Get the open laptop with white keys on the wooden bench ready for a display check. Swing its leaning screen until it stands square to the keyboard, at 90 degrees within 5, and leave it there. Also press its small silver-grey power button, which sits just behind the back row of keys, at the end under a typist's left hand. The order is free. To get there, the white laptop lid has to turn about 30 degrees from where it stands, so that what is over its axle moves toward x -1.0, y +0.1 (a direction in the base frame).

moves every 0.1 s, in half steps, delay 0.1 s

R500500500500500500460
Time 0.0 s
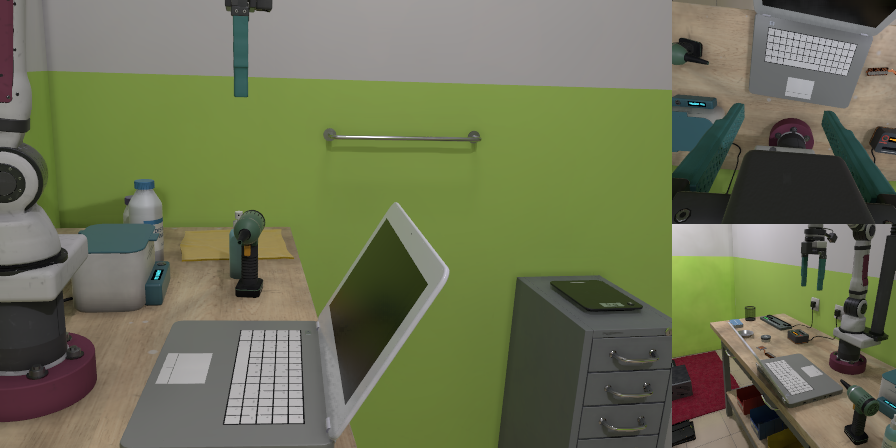C514 R466510462500600500515500401080

R502508502500500500460
R506520504500500500460
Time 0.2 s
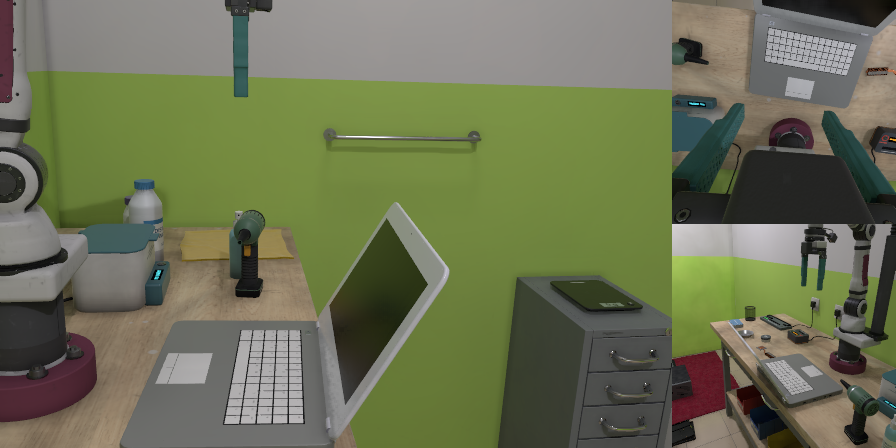C514 R466510462500600500515500401077

R513542511500502500460
R523568518500504500460
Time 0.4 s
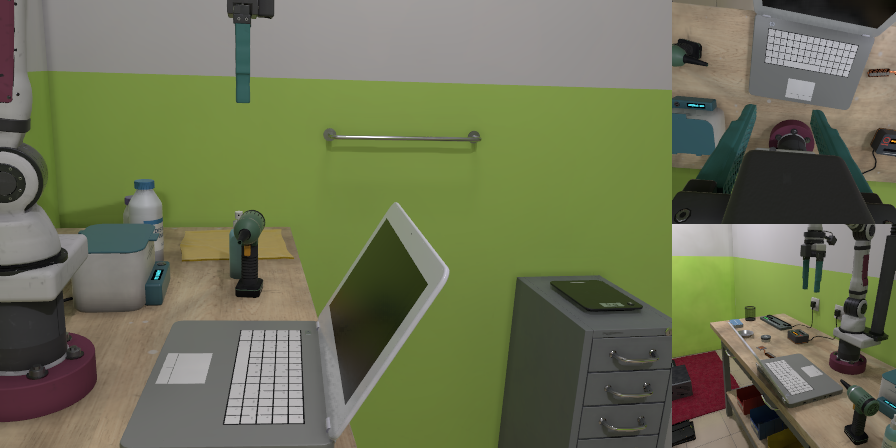C514 R467513463500600500515500401049

R529586522500504500460
R530596524
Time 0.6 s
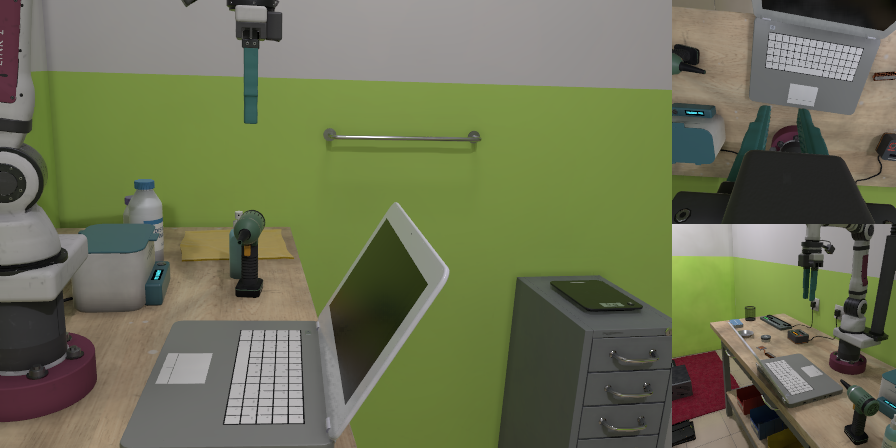C514 R470522465499600500513500401020

R532600524500504498500
R532600524
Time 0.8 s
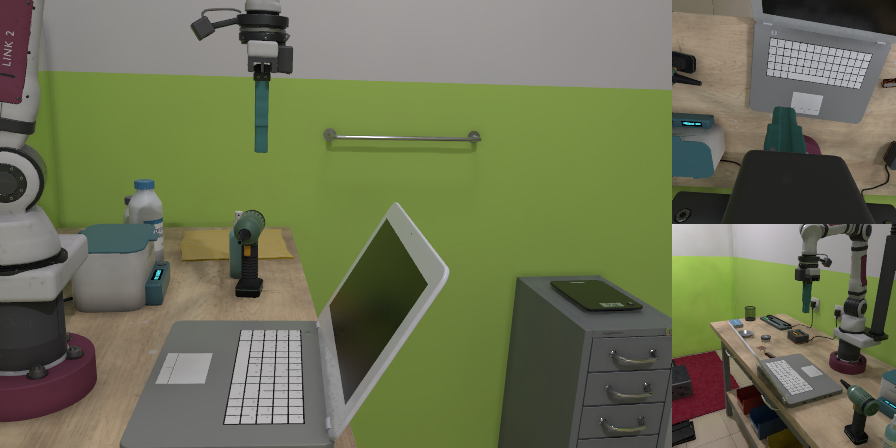C514 R473532468499600499512500401000

R532600524502504498500
R532602524502504498500
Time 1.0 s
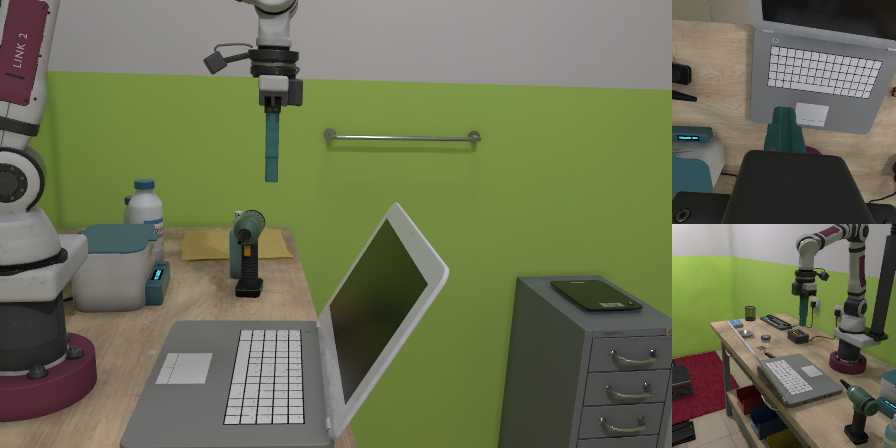C514 R476543470499600499511499401000

R531602522502504498500
R529604520502504496500
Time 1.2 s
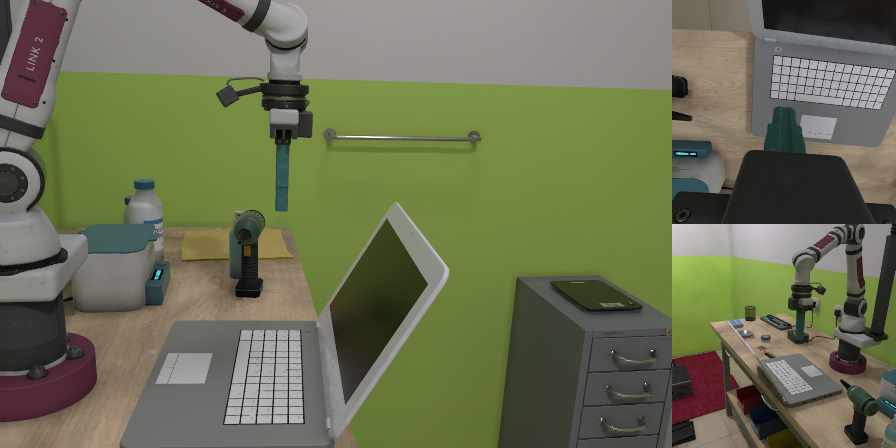C514 R480555473499600499509500400000

R529604516
R527604512500502498500
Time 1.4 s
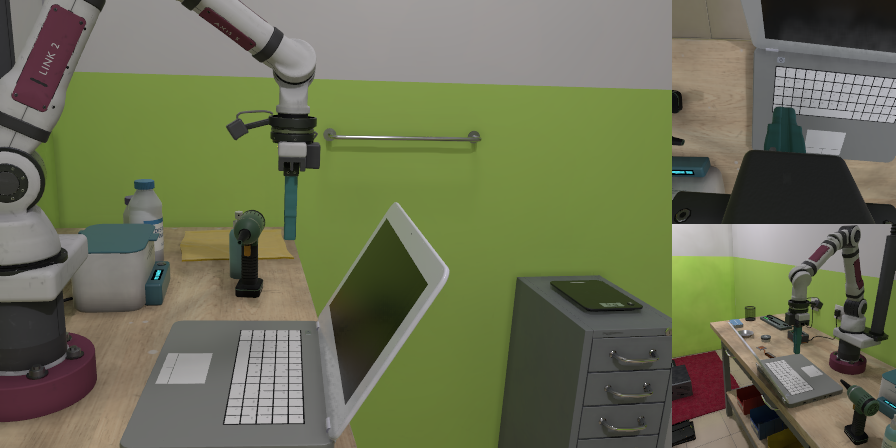C514 R483566475499600500508500400000

R525602510500502498500
R522594508
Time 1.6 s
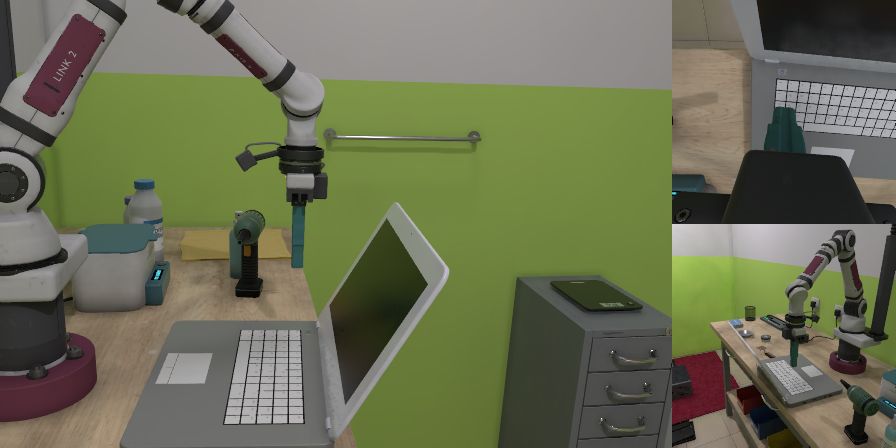C514 R486577476499600499507499400000

R516576505
R512550503
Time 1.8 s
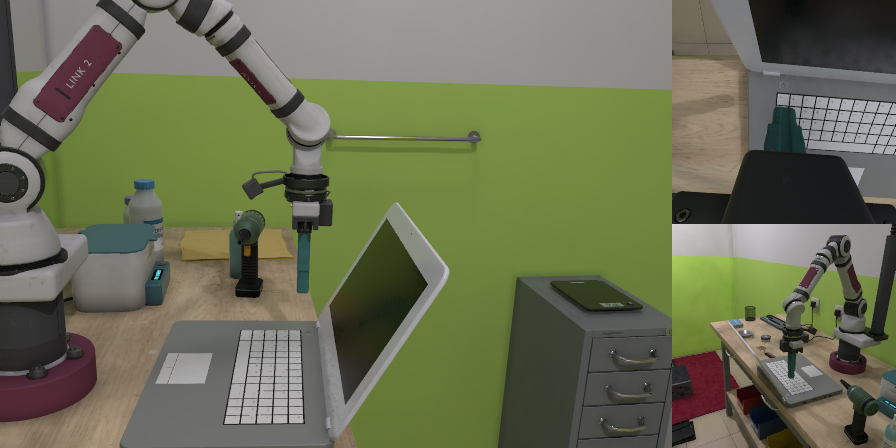C514 R488587477499600499507499400000

R508526501
hold
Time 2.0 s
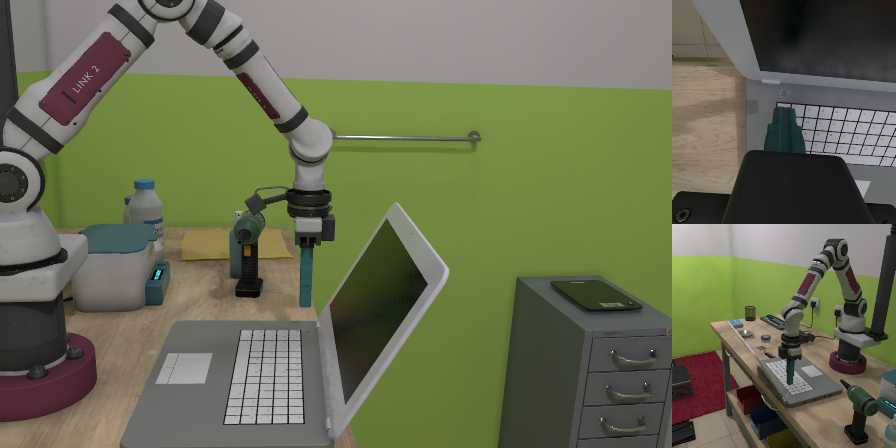C514 R489592477499600500507500400000

R500502500
hold
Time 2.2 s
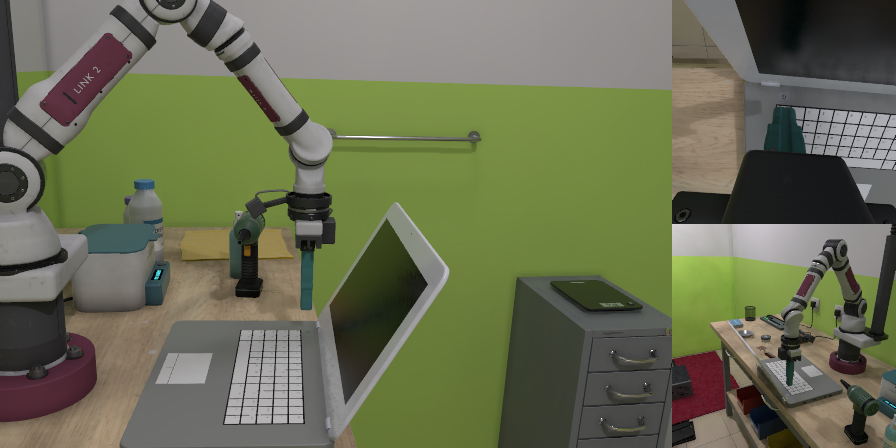C514 R489592477500600500507500400000

hold
R500506500
R502516500
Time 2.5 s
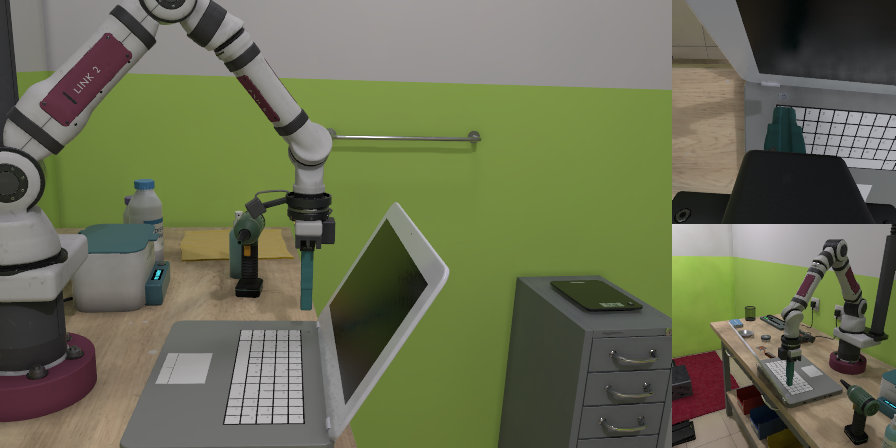C514 R489592477500600500507500400000

R504530500
R506540498
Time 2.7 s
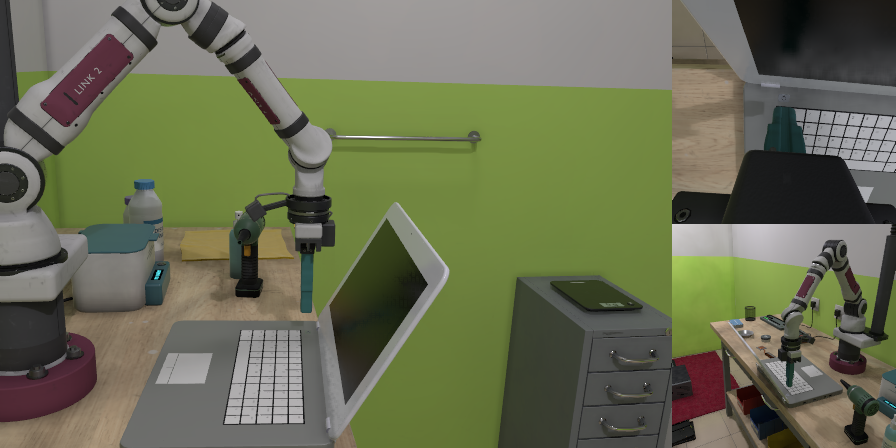C514 R489594477500600500507500400000

R506538498
R504526500
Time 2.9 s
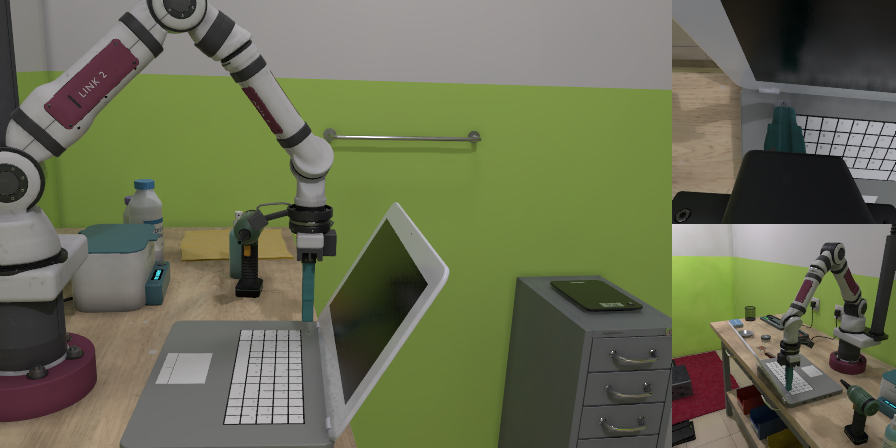C514 R490598477500600500507500400000

R502518500
R500514500
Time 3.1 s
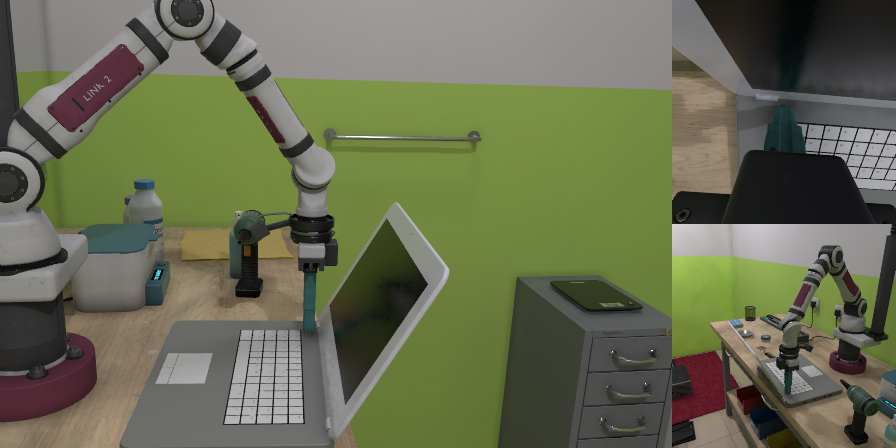C514 R490602477500600500507500400000

R500510500
hold
